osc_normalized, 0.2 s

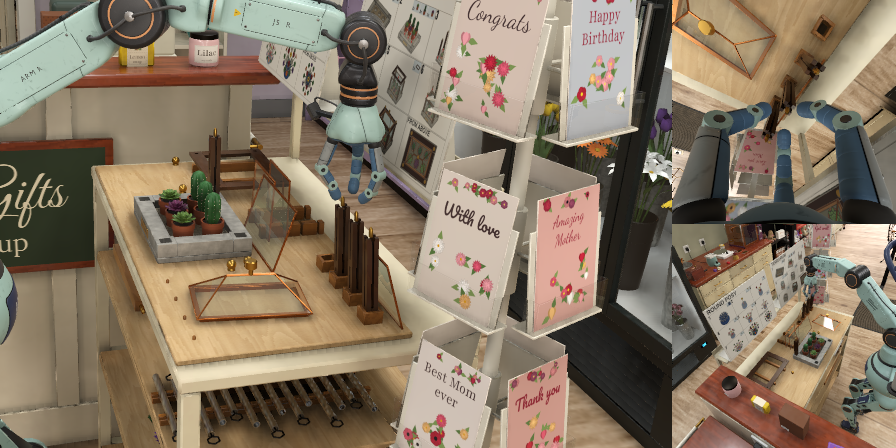R 589 -220 1064, 1 0 -100, 100 0 1, 34, tips 0 -25 147, 22 13 147, -22 13 147. Base. Camera 3 -1603 1617, 35 86 -38, 93 -35 7

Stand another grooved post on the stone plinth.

[0.015, -0.045, -0.059, 0.000, 0.000, 0.000, 0.51, 0.000, 0.000, 0.000, 0.000, 0.000, 0.000, 0.000, 0.000, 0.000, 0.000, 0.000, 0.000]
